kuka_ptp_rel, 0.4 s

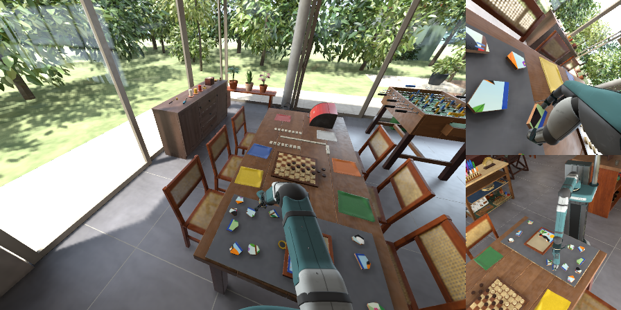R joints -6 77 71 -8 -23, 740 67 819, 11 -22 -97, 92 40 2, 31, tips 15 14 124, 15 76 126, 7 44 68. Torso joints 778. Base. Camera 26 183 1744, 79 9 -61, 11 -99 0

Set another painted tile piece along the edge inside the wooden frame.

PTP_REL {A1 4.41, A2 -7.09, A3 15.61, A4 -6.84, A5 -0.84}
GRIP(16.1)
SET_middle({middle_x 0.0, middle_y 0.0, middle_z -2.4})
